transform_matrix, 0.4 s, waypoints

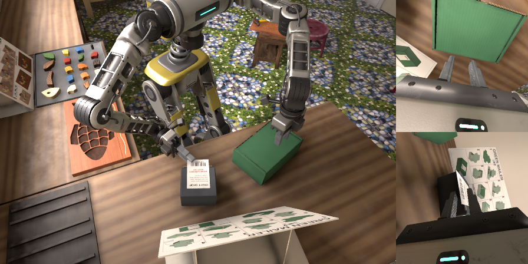R 320 -295 77, 99 2 -11, 11 -11 99, 24. L 522 -68 173, 4 -1 -100, 6 100 -1, 33. Base. Camera 703 -662 867, -44 46 -77, 72 70 0
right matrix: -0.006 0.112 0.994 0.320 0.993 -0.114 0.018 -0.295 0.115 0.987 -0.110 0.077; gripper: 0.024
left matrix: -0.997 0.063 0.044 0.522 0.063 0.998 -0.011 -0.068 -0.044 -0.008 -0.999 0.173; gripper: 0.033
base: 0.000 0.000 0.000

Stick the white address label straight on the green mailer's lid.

right matrix: -0.005 0.112 0.994 0.320 0.993 -0.114 0.018 -0.295 0.115 0.987 -0.111 0.077; gripper: 0.000
